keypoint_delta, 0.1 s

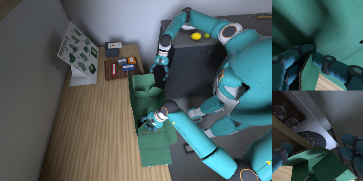R 148 642 606, -12 91 -40, 91 -6 -41, 76, tips 0 -49 145, 12 44 147, -12 44 147. L 53 689 270, -36 93 4, 57 25 -78, 0, tips 0 -1 138, 12 -13 147, -12 -11 147. Base. Camera 1508, 0 80 60, 100 0 0

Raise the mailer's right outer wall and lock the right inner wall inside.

R496493495494502501518500503t500493500i500505500m500505500 L499521500509503496508504496t500493498i500520493m500519491 B500500500
